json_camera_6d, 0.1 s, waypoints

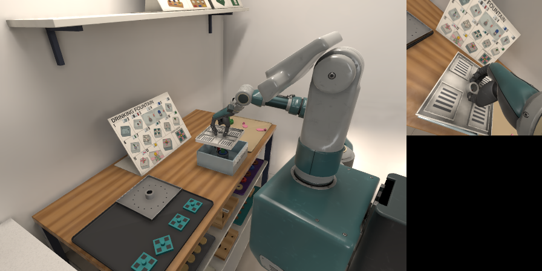R 81 -12 1090, 3 88 48, -86 -22 47, 24, tips 15 28 124, 24 67 125, 7 68 125, -10 43 56, -22 41 51. Base. Camera 1565, -3 -88 -48
{"arm": {"position": [0.081, -0.012, 1.090], "rotation": [-0.514, 0.423, -0.746, -0.857, -0.219, 0.467], "gripper": 0.024, "thumb": [0.015, 0.028, 0.124], "index": [0.024, 0.067, 0.125], "middle": [0.007, 0.068, 0.125], "ring": [-0.010, 0.043, 0.056], "little": [-0.022, 0.041, 0.051]}, "base": [0.000, 0.000, 0.000]}

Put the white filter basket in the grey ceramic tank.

{"arm": {"position": [0.093, -0.009, 1.105], "rotation": [-0.507, 0.435, -0.744, -0.861, -0.225, 0.456], "gripper": 0.010, "thumb": [0.016, 0.045, 0.119], "index": [0.022, 0.060, 0.123], "middle": [0.006, 0.060, 0.122], "ring": [-0.010, 0.043, 0.056], "little": [-0.021, 0.040, 0.052]}, "base": [0.000, 0.000, 0.000]}
